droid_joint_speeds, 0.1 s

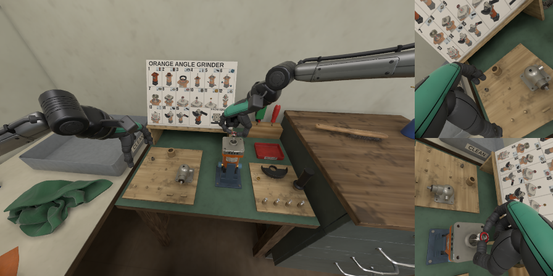R joints -45 140 53 103 116 -43 -6, 523 -90 225, -2 -10 -100, 58 81 -9, 8, tips 17 30 107, 18 62 108, 6 45 65, -10 42 58, -22 41 53. L joints 62 71 -47 130 61 -76 44, 468 214 203, 0 -1 -100, -98 18 0, 87, tips 15 4 124, 24 -97 125, 6 -98 125, -10 -40 66, -22 -39 60. Torso joints 229. Base. Head 0 31. Camera 153 0 520, 77 0 -64, 0 -100 0

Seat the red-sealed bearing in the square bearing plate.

[0.04, 0.07, -0.03, 0.01, -0.04, -0.03, 0.07, 1.00, 0.000, 0.000, 0.000, 0.000, 0.000, 0.000, 0.000, 0.000, 0.000, 0.000, 0.000, 0.000, 0.000, 0.000, 0.000, -0.01, 0.01, 0.00, 0.00, 0.01, 0.01, -0.01, 0.09, 0.000, 0.000, 0.000, 0.000, 0.000, 0.000, 0.000, 0.000, 0.000, 0.000, 0.000, 0.000, 0.000, 0.000, 0.000, 0.000, 0.000, 0.000, 0.00, 0.00, 0.00]
